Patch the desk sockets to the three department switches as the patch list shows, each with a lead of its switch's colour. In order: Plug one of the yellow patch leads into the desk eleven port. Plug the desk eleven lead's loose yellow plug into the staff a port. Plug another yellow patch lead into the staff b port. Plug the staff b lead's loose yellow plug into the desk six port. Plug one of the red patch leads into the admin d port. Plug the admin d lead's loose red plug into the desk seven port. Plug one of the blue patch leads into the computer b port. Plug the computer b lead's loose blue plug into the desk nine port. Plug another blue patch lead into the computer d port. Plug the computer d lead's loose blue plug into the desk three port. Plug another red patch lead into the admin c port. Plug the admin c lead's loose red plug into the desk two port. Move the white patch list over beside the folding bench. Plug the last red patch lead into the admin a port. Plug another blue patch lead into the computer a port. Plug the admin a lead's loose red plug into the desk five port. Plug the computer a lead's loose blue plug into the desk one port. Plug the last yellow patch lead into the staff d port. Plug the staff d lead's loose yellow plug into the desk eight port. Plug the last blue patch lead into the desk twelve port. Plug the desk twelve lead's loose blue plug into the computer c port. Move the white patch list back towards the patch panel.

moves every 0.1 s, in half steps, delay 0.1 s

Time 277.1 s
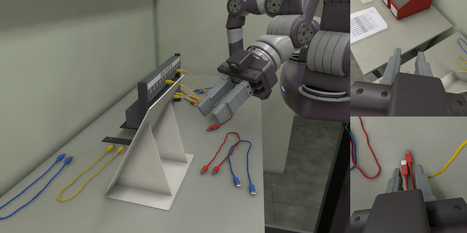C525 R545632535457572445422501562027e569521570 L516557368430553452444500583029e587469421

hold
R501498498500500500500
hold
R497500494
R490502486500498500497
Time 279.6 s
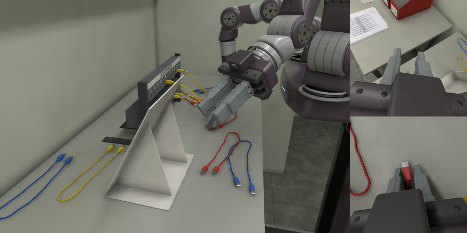C525 R538644527458572445420500560024e561533562 L516557367430553452444500583029e587469421

hold
hold
R508502502
R514500503500500500476
R514498503
hold
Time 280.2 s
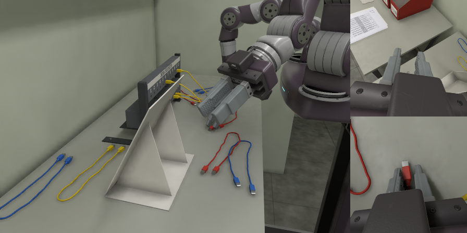C525 R539644528458572445420500560016e562533563 L516558367430553452444500583029e587469421

hold
hold
R500490500
R500478500
R502462501
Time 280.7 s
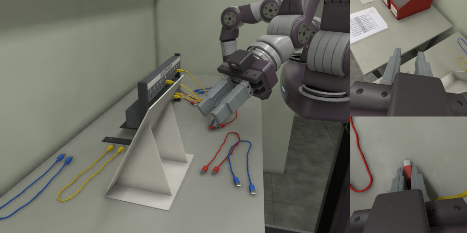C525 R540643528458572445420500560014e562532563 L516557367430553452444500583029e587469421

R503446499
R503438499
R501442498
R500456500
R501472498
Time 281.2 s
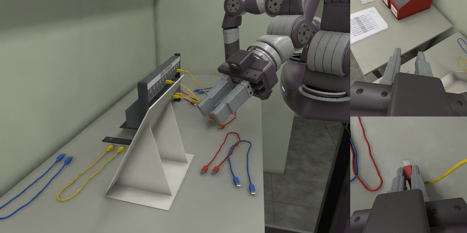C525 R540630528458572445420500560014e565519561 L516557367430553452444500583029e587469421

R503486499
R502496501
hold
hold
hold
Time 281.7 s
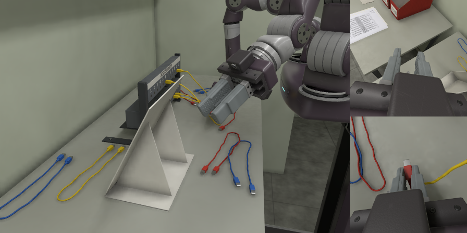C525 R540626528458572445420500560014e566516561 L516557367430553452444500583029e587469421

R496496498500504500500
R486494497500512500500
R474490493500524500500
R463486490500534500500
R452484488501542503500
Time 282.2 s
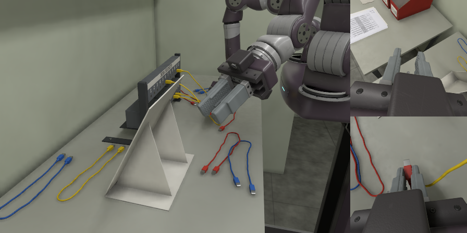C525 R536625527453572449426500568014e565515558 L516557368430553452444500583029e587469421

R447482488501548503500
R445480489499550502500
R445482489500550500500
R444482491502550501500
R446484492501550503500
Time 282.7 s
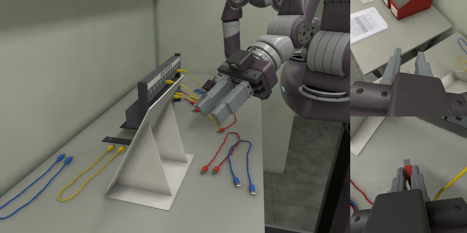C525 R522621524436572473462500592014e561510540 L516557367430553452444500583029e587469421

R445488494501552503500
R444494495502550501500
R442506499502546501500
R444516504501540503500
R454524510499530502500
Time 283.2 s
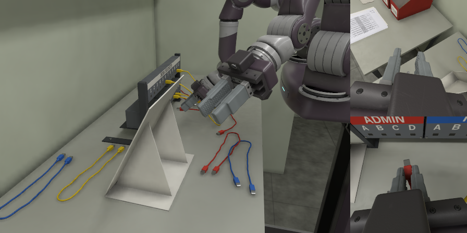C525 R508619522430571502502500600014e559510521 L516557367430553452444500583029e587469421

R465526511500520500500
R477522510500512500500
R487512507500506500500
R495504504
hold
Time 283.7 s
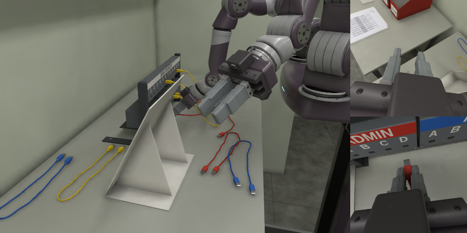C525 R497625524431571517524500597014e555518517 L516557367430553452444500583029e588469421

hold
hold
hold
hold
R499498502500502500500
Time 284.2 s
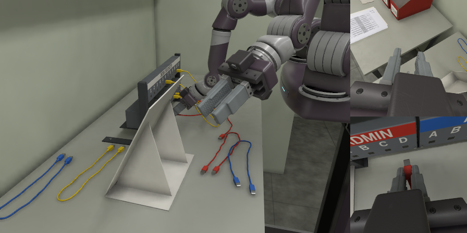C525 R497626524431571517524500597014e555518517 L516557367430553452444500583029e587469421

R495498502
R489498503
R484498505
R483498507
R486498506
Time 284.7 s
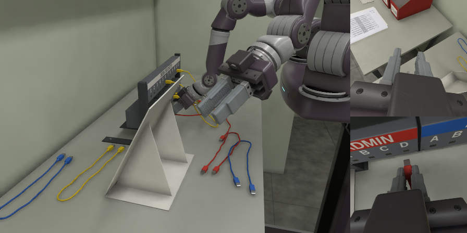C525 R494625525432571517525500597014e554519517 L516557367430553452444500583029e587469421

R484498505
R487498504
R489500503
R491498504
R491498504
